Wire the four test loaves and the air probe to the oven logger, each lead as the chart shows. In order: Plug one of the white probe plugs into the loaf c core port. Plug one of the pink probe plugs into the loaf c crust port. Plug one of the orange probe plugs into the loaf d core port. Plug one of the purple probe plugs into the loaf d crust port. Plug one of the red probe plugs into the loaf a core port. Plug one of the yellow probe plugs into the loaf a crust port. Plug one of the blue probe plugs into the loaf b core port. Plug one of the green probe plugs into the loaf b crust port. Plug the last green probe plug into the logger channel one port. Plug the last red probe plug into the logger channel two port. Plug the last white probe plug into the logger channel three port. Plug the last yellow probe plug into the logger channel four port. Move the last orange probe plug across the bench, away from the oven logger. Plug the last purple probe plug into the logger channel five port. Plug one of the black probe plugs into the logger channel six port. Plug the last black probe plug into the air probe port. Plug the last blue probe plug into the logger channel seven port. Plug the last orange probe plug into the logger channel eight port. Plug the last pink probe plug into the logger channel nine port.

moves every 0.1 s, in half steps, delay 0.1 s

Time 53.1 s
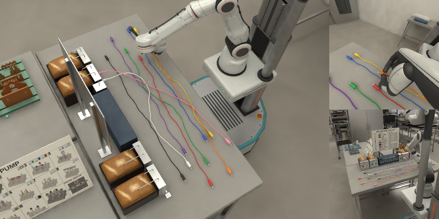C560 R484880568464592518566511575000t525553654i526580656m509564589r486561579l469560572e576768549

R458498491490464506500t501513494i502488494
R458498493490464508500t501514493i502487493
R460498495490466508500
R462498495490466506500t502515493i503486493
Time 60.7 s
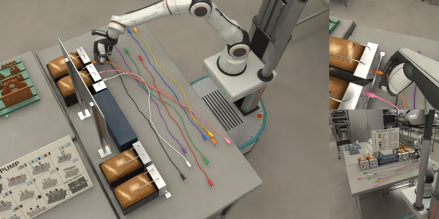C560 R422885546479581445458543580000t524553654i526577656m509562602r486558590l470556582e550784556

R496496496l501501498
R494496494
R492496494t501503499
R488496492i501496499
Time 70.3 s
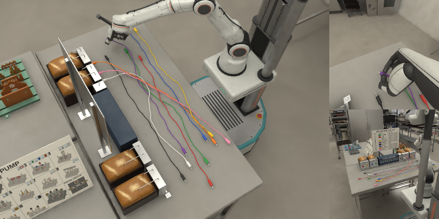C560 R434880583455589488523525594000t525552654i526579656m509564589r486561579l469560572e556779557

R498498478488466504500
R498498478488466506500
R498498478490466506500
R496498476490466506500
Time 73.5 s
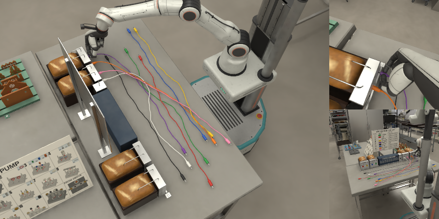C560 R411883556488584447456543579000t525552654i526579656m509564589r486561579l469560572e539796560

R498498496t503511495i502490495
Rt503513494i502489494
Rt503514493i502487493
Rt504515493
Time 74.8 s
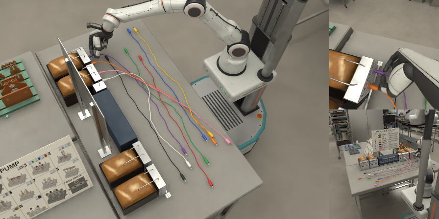C560 R415885558480581445458543580008t525546654i525586656m509563595r486559583l469558575e545789561

R502496500m499500508r500498508l500499505
Rm499499507l500500504
Rm500499505r500501505l501500502
Rm500500503r500500503l501500502
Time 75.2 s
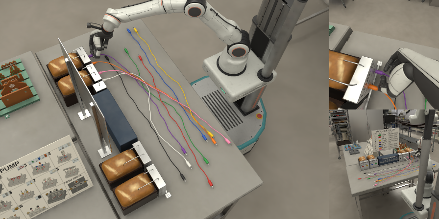C560 R415885558479581445458543580007t524546654i525588657m509562603r486557591l469557581e545789561

Rt500505500i500495500m500500502r500500503l501499503
hold
Ri500495500
Rt500502500i500495500
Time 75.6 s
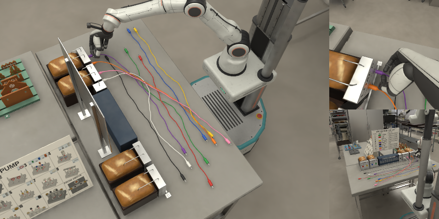C560 R415885558479581445458543580000t524551654i525583657m509561605r486557594l470556584e545789561

Rt500502500i501495500
Rt500503500i501494499
Rt500503500i501494499
Rt500501499i500498499
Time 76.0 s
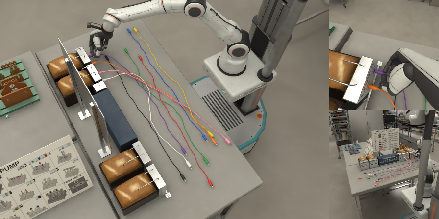C560 R415885558479581445458543580000t524553655i526578657m509561605r486557594l470556584e545789561

Rt501504497i501495497m500500497r500501497l500500498
Rt502510495i502490494m500500495r500500496l501500496
R500498498t502510496i502489495r500500496l501501496
R498496496t501508497i501492496m500500495r500500496l501501496
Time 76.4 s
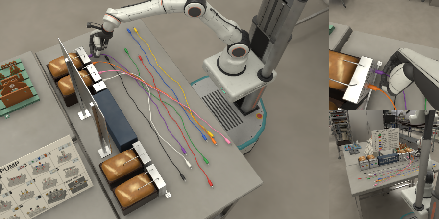C560 R415885558479581445458543580000t524554654i527577656m509562600r486557590l470556581e545789561

R494496494t501509496i501491496m500500496r500500496l501501497
R492496492t502511495i502490495m500500496r500500496l500501497
R490496490t502512495i502488494m500500496r500501496l500501497
R490494490t503514494i503487493m500500496r499501496l500501497
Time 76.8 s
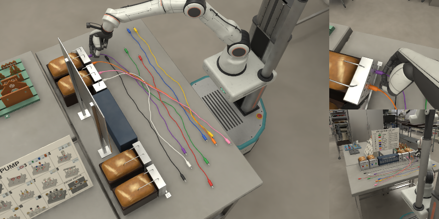C560 R414884558479581445459543580000t523554654i526577656m509562595r486557585l470558576e544790561

R488496488t504515493i503486492m500500496r499501496l500501497
R488498488m500501496r500501497l500501497
R492494490r500502497l500501498
R498494492
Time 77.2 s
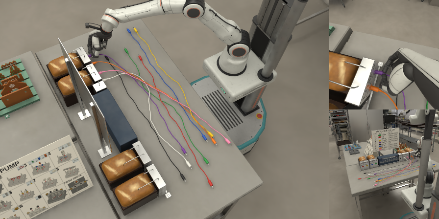C560 R413885557479581445459543580000t523555654i528576656m509563590r486559580l469559573e544790561

R502494496m500501499r499502499
R504494498
R504494498
hold
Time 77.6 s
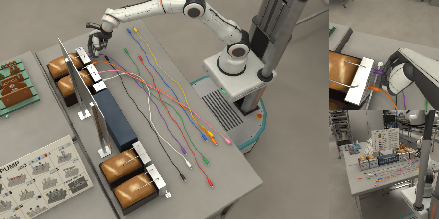C560 R414884557479581446459543580000t524555654i528577656m509564589r485560580l469559572e544790561

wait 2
Rt502512493i501488493m500500501l500500501
R502496496t501503497i500496497m500499507r500500504l502497503
Rt500493501i498507500m500498512r500497511l502497508
Rt500490502i498512501m499501511r500499508l501497510
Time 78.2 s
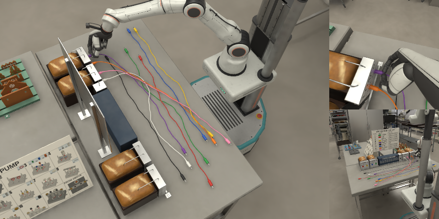C560 R414884557479581446459543580000t525553654i528578656m509562596r486559585l470556577e544790561

Rt500490502i498512501m500500509r500499504
Rt500495500i498507501r500500503l500500503
Rt500499499i498501500l500500502
Ri499499500r500500503
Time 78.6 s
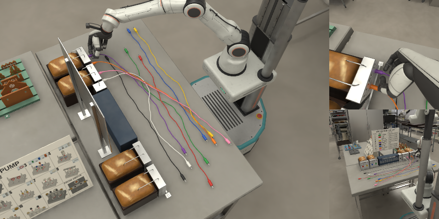C560 R414884557479581445458543580011t524544655i525590657m509562605r486558591l470555583e544790561

R502496502r500499502
R506480510
R512464516r500499501
R532458499
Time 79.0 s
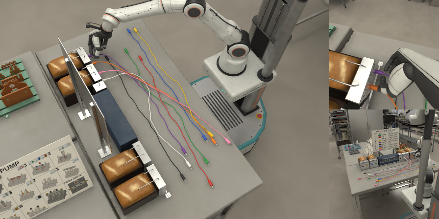C560 R415880559479581445459543580010t524544655i525589657m509562605r486557594l469555585e546788561

R549464471500498500500
R565476443500496502500
R571492429502494502500
R572500421502490502500
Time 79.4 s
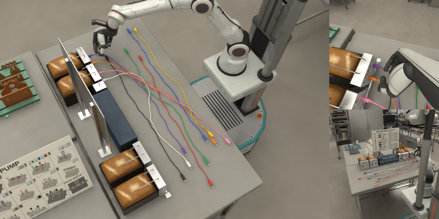C560 R425876551479581445457542579010t524544655i525589657m509562605r486557594l469555585e558778557

R572500419502486502500
R570500423502484502500
R572502419500482504500
R570502421500480504500
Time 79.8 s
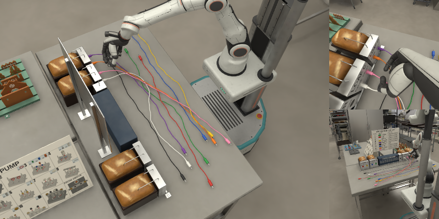C560 R443877530482581444446539574010t524544655i525589657m509562605r486557594l469555585e570771553

R570502423502478504500
R572502419502478506500
R570500421500478506500
R568500423500476506500
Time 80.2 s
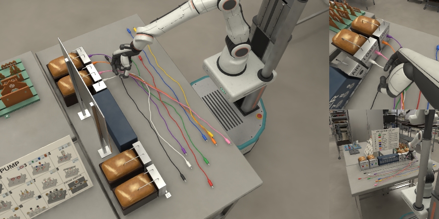C560 R458877513487582444433535566010t524544655i525589657m509562605r486557594l469555585e581766550

R570502421502476506500
R568502423502476506500
R568502423502474506500
R570502421502472506500
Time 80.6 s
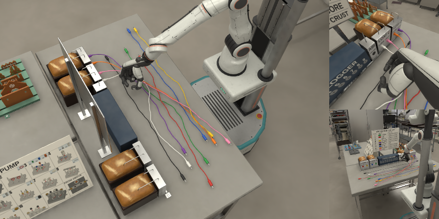C560 R472878498492582444422530555010t524544655i525589657m509562605r486557594l469555585e590764549

R570502419500472506500
R568502419500474506500
R568502419502474508500
R568502421502472508500
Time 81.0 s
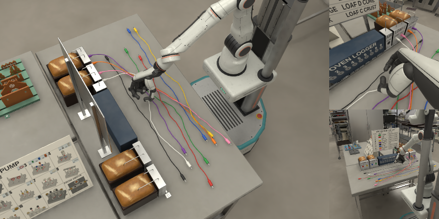C560 R487879480498584445411523538010t524544655i525589657m509562605r486557594l469555585e596763549

R570502421500472506500
R570502419500472506500
R568502419500472508500
R570504417502472508500
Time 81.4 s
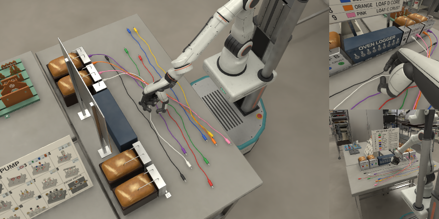C560 R503879462504585447403517520010t524544655i525589657m509562605r486557594l469555585e599763548

R572504417502474506500
R568504421500474506500
R570504419500474506500
R570502419500474506500
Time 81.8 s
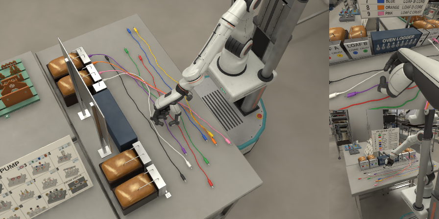C560 R518880444509587451401511500010t524544655i525589657m509562605r486557594l469555585e599763544

R568502421500476506500
R568502419500476506500
R568502421500478506500
R568502421500480506500
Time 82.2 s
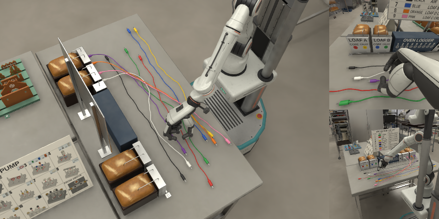C560 R534881426513588454402506483010t524544655i525589657m509562605r486557594l469555585e599764537

R568502419500480506500
R568500419500482504500
R568500423500484504500
R566500425500484504500
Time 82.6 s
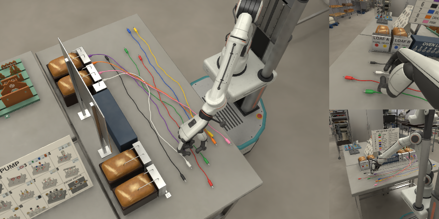C560 R552882406515590458405501468010t524544655i525589657m509562605r486557594l469555585e599767528

R565502427500486504500
R557506433498492502500
R547510445498496500500
R531518465
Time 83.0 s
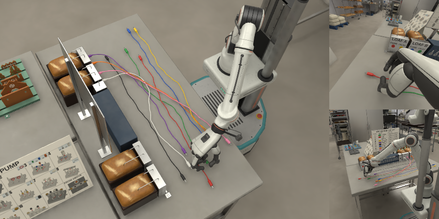C560 R563884392516590460408499462010t524544655i525589657m509562605r486557594l469555585e601771518

R518522482
R506516494
hold
hold
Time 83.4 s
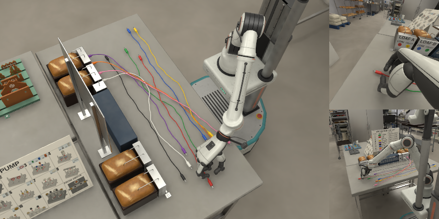C560 R567888388517590460408500461010t524544655i525589657m509562605r486557594l469555585e601773514

hold
hold
hold
R500498504
R498498506
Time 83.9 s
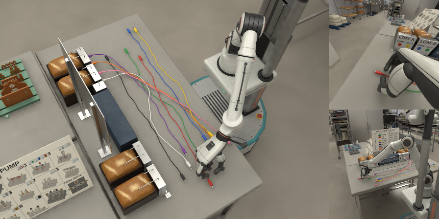C560 R567887388517590460408499461010t524544655i525589657m509562605r486557594l469555585e601773515

hold
hold
hold
R498506486
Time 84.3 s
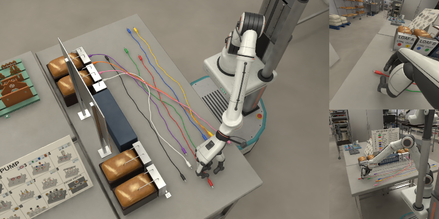C560 R566887388517590459408499461010t524544655i525589657m509562605r486557594l469555585e601773515

R493514470500498500500
R493522466
R493526474
R498528486
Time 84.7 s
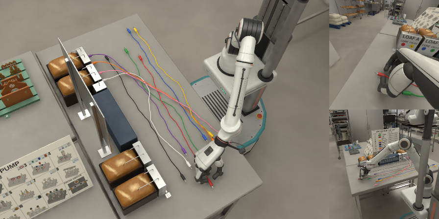C560 R565893382517590460408500460010t524544655i525589657m509562605r486557594l469555585e599777508

R498526494
R500514500
hold
hold
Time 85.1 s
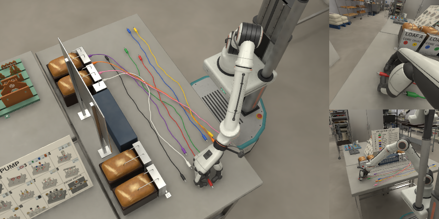C560 R565896381517590460408500460009t525545654i525588656m509562605r486557594l469555585e599779506

Rt499502500i500498500
Rt499504500i500496500
hold
Rt499503501i500496501
Rt499502501i500496501
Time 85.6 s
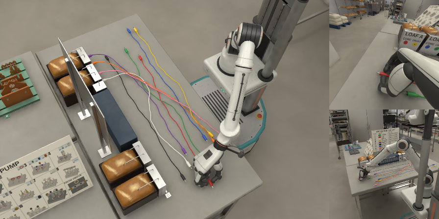C560 R565896381517590460408500460004t525548654i525585656m509562605r486557594l469555585e599779506

Rt499502500i500496500
Rt499503500i500495500
Rt499503500i500495500
Rt500502499i501498499r500500499l501500499
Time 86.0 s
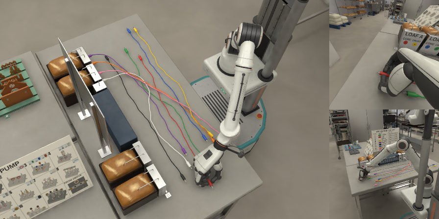C560 R565896381517590460408500460000t525550654i526580657m509562605r486557594l469555585e599779506

Rt500508496i501493495m500500496r500501496l501501497
Rt501513494i502488493m500499495r500500496l501501496
Rt501514494i502487493m500500495r500500496l501501496
R500500504t501514494m500500495r500500496l501501496
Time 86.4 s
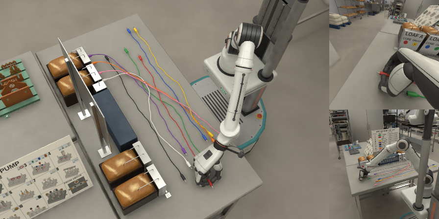C560 R565896381517590460408500460000t525551653i526579655m509562601r486557590l470556581e599779506

R500492504i502487494m500500496r500501496
R500478504500502500500m500500496r500501496l500501497
R498462504498512496500t502510496i502491496m500500496r500501496l500501497
R496452504496524492500t501506498i501496498m500500496r500501496l500501497
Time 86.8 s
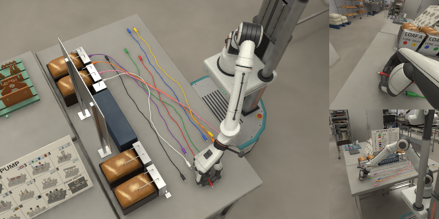C560 R565892381517589459407501464000t525551654i526578656m510562595r486558584l470558576e600777507

R492456506494532492500t501507497i501495497m500500496r500501496l500501497
R488464508494532490500t501508496i501493496m500501496l500501497
R482470510494532490500t501510496i501492496r499502498
R478476510496532490500t502511495i502490495m500502498
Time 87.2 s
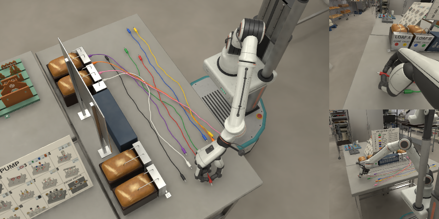C560 R562884382513586451401506484000t525551654i526578656m510563590r486559581l469559573e601775510

R476484510496532490500t501513494i502489494r499502499
R474488509496532490500t502514493i503487493
R474492511494534490500
R476492510494534492500t502515493i503486493
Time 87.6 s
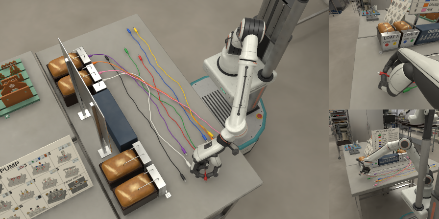C560 R556881384506583445402515512000t525552654i528578656m510564589r485561580l469559572e601776509

R476494510496532492500
R476496508496532490500
R474498511494532490500
R476498510494532490500
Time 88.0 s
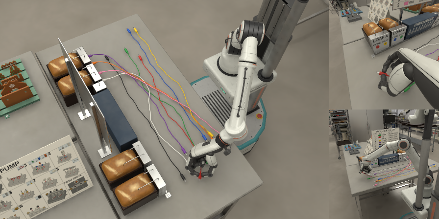C560 R550880385498581441408522532000t525552655i530578657m510564589r485561580l469559572e600778507

R474498509494532490500
R474498507496532490500
R472500509496532490500
R472500509494532492500t502516492i499486492
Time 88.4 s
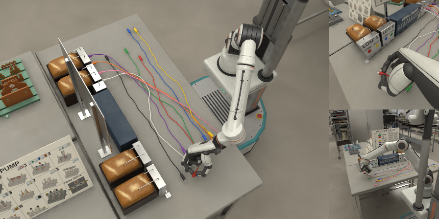C560 R544880386490579439421530553000t525552655i530578657m510564589r485561580l469559572e598780503

R472502507494532490500
R470502505494532490500
R464502501494532490500
R462504499496530492500
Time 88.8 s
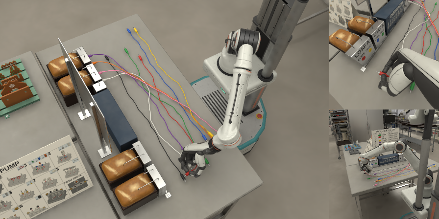C560 R537881387480577439439539569000t525552655i526578657m510564589r485561580l469559572e595785499

R466508493496526492500
R470510489496518494500
R482506492498510498500
R496500498
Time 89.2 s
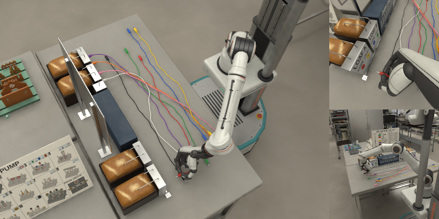C560 R529883385474577441454543577000t525552655i526578657m510564589r485561580l469559572e592791493

Rt503514493i502488494
Rt503509495i502492496r500501499
Rt502507496i501494497
hold
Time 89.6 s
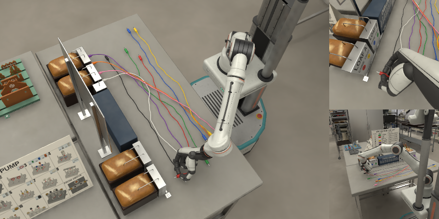C560 R529883385473576441454543577000t526552654i526578657m510564589r486561579l469559572e592791493

hold
hold
R480496494504496490500
R460494485510490482500
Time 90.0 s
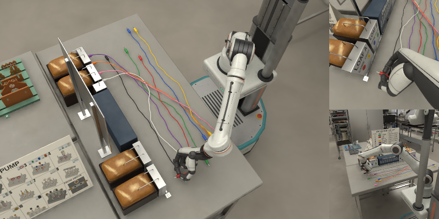C560 R529883385474577442454543577000t526552654i526578657m510564589r486561579l469559572e591792493

R452496483510490482500t502509496i502493497
R460498483508492486500t502511495i502492496
R470496487504496492500t502512494i502490495
R478498490500498498500t502514493i502488493
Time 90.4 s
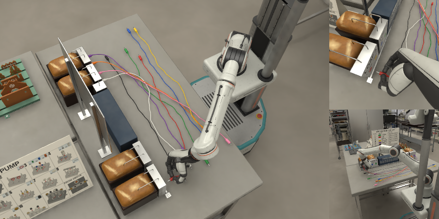C560 R520883381488584447455543578000t526552654i527578657m510564589r486561579l469559572e583803487

R484498494t502515493i502487493
R488498494t502514493i502488493
R490496496t501509496i500492496
R492498498t501507497i500494497
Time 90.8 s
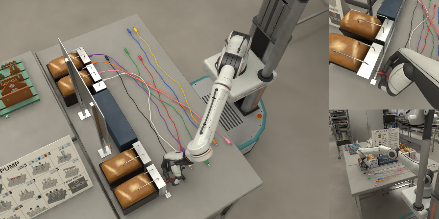C560 R517883379488584446454543578000t526552655i527578657m510564589r486561579l469559572e581806485

R492496498
R492496498
R492496498t502508496
R490496496t502510495i501492496
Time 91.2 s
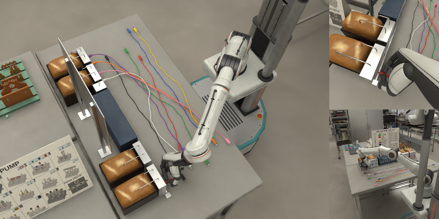C560 R515883379488584446455544578000t525552655i526578657m510564589r486561579l469559572e581808484

Rt503511495i502490495
Rt502513494i502489494
Rt503514493i503488493
Rt503515492i503486492
